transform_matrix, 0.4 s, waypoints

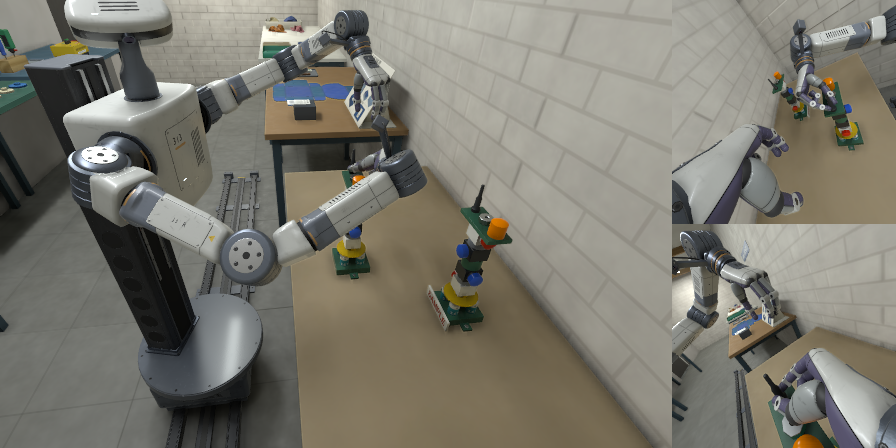R 547 12 284, -75 45 -49, 51 86 0, 0, tips 16 37 124, 16 57 125, 7 45 62, -10 43 55, -22 42 51. L 562 194 366, -1 -1 -100, -69 72 0, 60, tips 15 -9 125, 24 -84 125, 7 -84 125, -10 -40 66, -22 -39 60. Base. Camera 576 -763 669, -8 81 -59, 99 11 3
right matrix: -0.427 0.511 -0.746 0.547 0.249 0.860 0.446 0.012 0.869 0.005 -0.494 0.284; gripper: 0.000; thumb: 0.016 0.037 0.124; index: 0.016 0.057 0.125; middle: 0.007 0.045 0.062; ring: -0.010 0.043 0.055; little: -0.022 0.042 0.051
left matrix: -0.725 -0.689 -0.006 0.562 -0.689 0.725 -0.007 0.194 0.010 -0.001 -1.000 0.366; gripper: 0.060; thumb: 0.015 -0.009 0.125; index: 0.024 -0.084 0.125; middle: 0.007 -0.084 0.125; ring: -0.010 -0.040 0.066; little: -0.022 -0.039 0.060
base: 0.000 0.000 0.000

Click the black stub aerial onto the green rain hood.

right matrix: -0.425 0.511 -0.747 0.551 0.281 0.859 0.427 0.012 0.860 -0.029 -0.509 0.261; thumb: 0.018 0.062 0.113; index: 0.021 0.033 0.113
left matrix: -0.725 -0.689 -0.007 0.563 -0.689 0.725 -0.007 0.194 0.010 0.000 -1.000 0.366; thumb: 0.015 -0.010 0.125; ring: -0.010 -0.040 0.065; little: -0.021 -0.039 0.060
